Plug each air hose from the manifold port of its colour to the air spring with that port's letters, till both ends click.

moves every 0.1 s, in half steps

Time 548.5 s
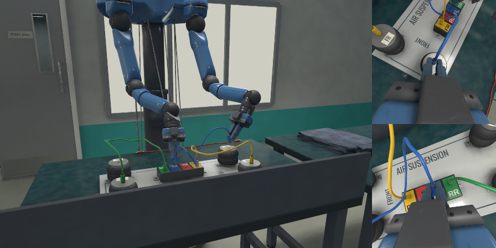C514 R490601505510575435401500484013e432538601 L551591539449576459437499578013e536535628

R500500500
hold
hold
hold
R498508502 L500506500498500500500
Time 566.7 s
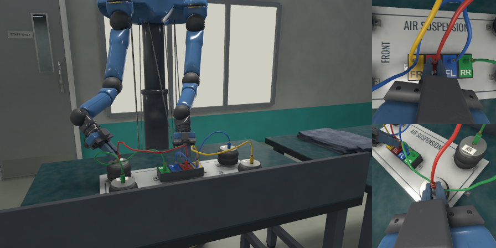C514 R432597498570567473464500407013e406534586 L501609509509581442401500485013e507530613

R504548499 L503546508514498502500
L503542506
R504536501507500507500 L503532504510500501500
R502526502505500505500 L501520504504500501500
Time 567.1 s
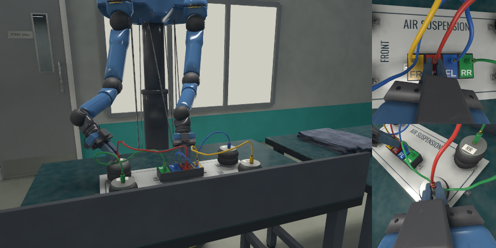C514 R431597498570566474464500407013e406535587 L501609509509582443401500484013e507531614

R502518502503500504500 L500510502502500500500
R502512502501500504500 L498502500500500500500
R502510502 L498500500
hold
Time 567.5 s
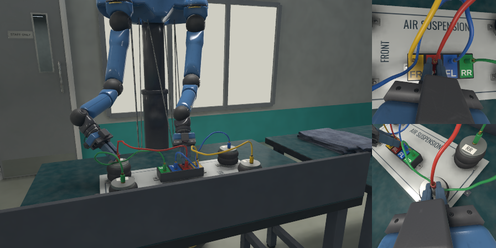C514 R432597498569567473464500407013e406536589 L501609509509581442401500484013e508532616

hold
R500500498500500500500
hold
hold
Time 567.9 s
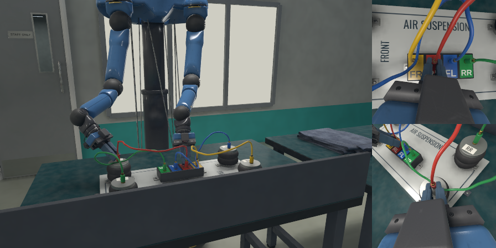C514 R432597498570567474465500406013e406536589 L501609509509581443401500484013e508532616

hold
R500498500
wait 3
R500500500500500500510
R500500500500500500506
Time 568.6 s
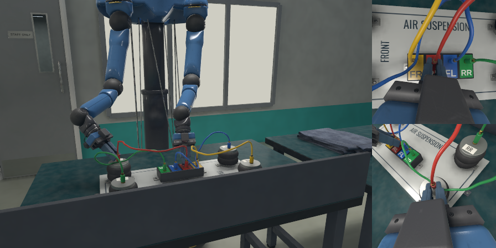C514 R432597498569567474465500406013e406536589 L501609509509581443401500484013e508532616

hold
hold
hold
R498500502
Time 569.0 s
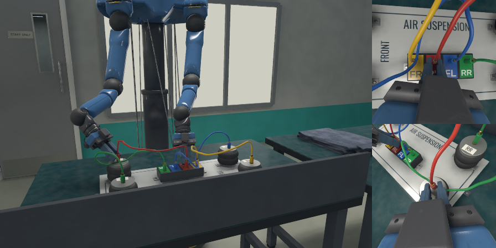C514 R432597498569567474465500406019e406536589 L501609509509581443401500484013e508532616

R500498502
R506488499
R512476496
R512470496
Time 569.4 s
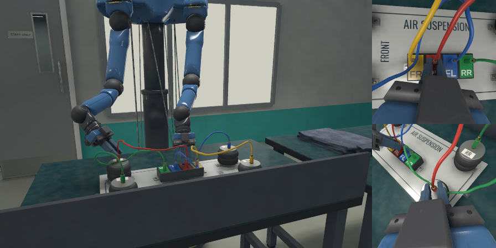C514 R433593497569567474464500407019e407536589 L501609509509581443401500484013e508532616

R510470497
R506482499
R502494500
hold
R498500498500502500489
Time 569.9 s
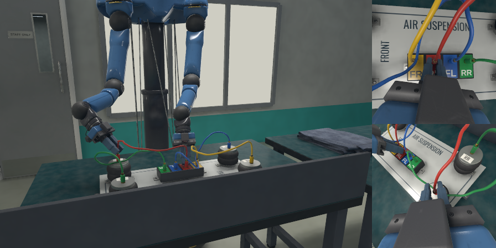C514 R434590497569567474465500407019e407536590 L501609509509581443401500484013e508532616

R498500500
hold
hold
R500500500
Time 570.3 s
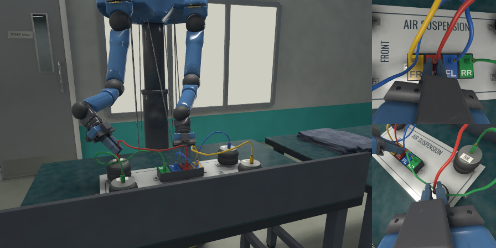C514 R434590497569567473464500407008e407536590 L501609509509581443401500484013e508532616

hold
R500502500
R500508500502500502500
R500516502
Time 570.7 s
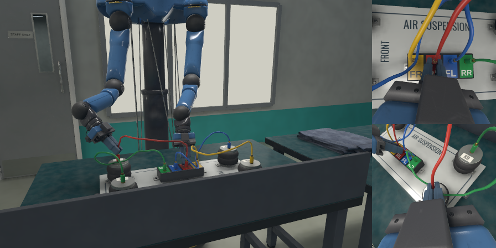C514 R434591497569568474464501407006e407536590 L501609509509581442401500484013e508532616

R500522502502498502500
R499532506505498503500
R499542508507500503500
R501550508507500505500
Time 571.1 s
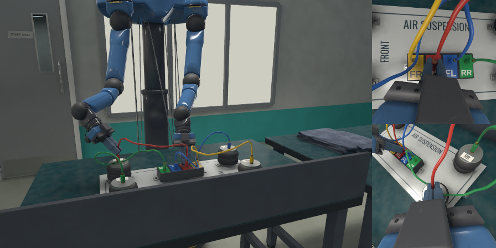C514 R434591497569568474464501407006e407535588 L501609509509581442401500484013e508531615

R501554510
R501558510
R501560510509500505500
R497506492502500500500 L497504492502500500500
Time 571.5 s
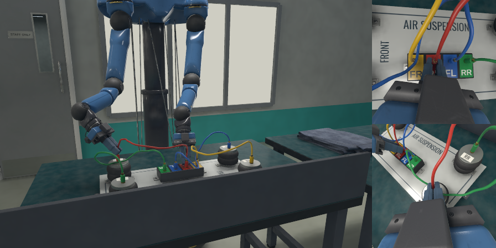C514 R434591497570567474465501406006e406535587 L501609509509581441401499485013e508531615

hold
hold
hold
hold
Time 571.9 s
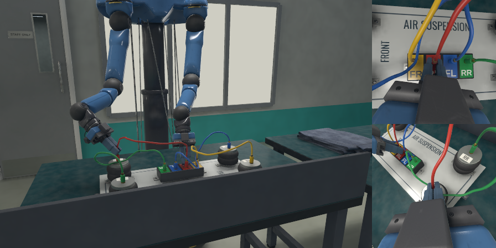C514 R434590496570567474465501406006e407535588 L501609509510581442401500484013e508532616

R502510498500500502500
R500510498
hold
hold
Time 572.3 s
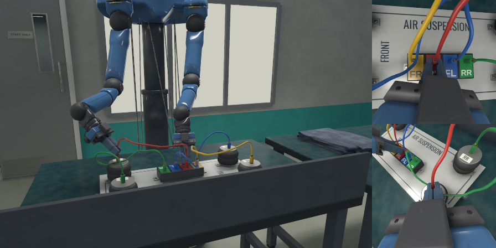C514 R434590496570567474465501406006e407535588 L501609509509581442401500484013e508532616

hold
R499502496500500500500 L500502498500500500500
hold
hold
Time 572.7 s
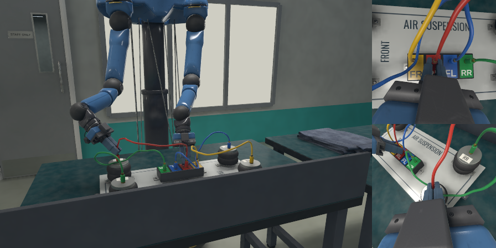C514 R434590496570567474465501406007e406535588 L501609509510581443401500484013e508532616

hold
hold
hold
R500502498 L500500498
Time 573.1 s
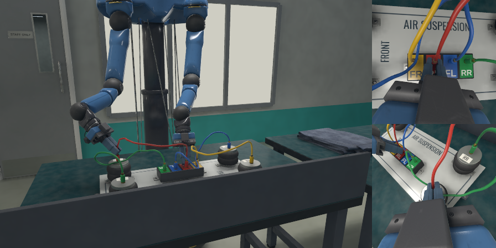C514 R434590496570567474465501406006e406535588 L501609509510581442401500484013e508532616

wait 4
R500502498500500500518 L500500498500500500515
hold
hold
hold
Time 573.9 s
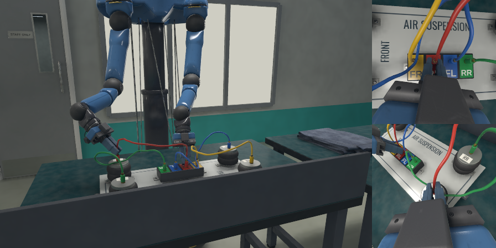C514 R434590496570567474465501406017e406535588 L501609509510581443401500484020e508532616

R500502500
hold
R500502502 L499494506
R499508504500500502500 L496480517498500500500
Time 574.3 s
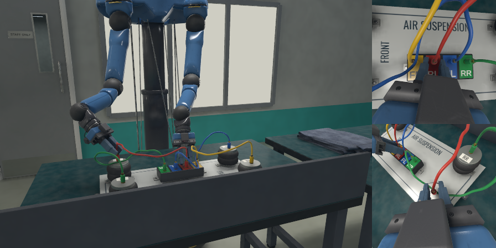C514 R434591496570567474465501406024e407535588 L501608509510581443401500484028e508532617

R497510505 L492462525498506500506
R497508505 L485446535498514500500
R496506503 L471438535498522500500
R498506502 L453442523498530500500
